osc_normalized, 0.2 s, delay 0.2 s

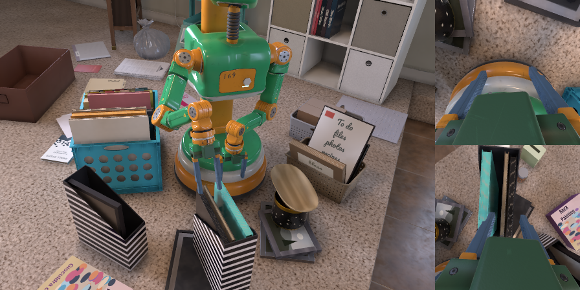R 483 -201 407, 42 3 -91, 6 -100 0, 47. L 226 -31 186, 0 0 -100, 0 -100 0, 80. Camera 1236 -441 1159, -76 26 -60, 29 95 4

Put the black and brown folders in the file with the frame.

[0.000, 0.000, 0.000, 0.000, 0.000, 0.000, -0.18, 0.000, 0.000, 0.000, 0.000, 0.000, 0.000, -1.00]
